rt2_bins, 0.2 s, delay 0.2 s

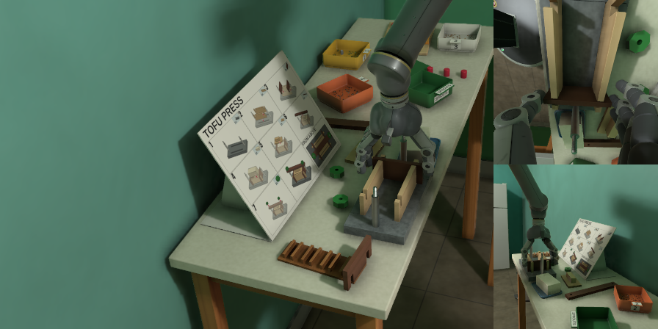R 508 -67 76, 0 -11 -99, 99 13 -2, 118, tips 0 -69 180, 30 81 178, 0 73 179, -30 81 178. Base. Camera -20 1197 1015, 51 -66 -55, -83 -54 -12

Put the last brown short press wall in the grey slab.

0 126 137 152 129 128 138 30 128 123 126 128 128 128 128 131 128 128 128 128 128 128 128
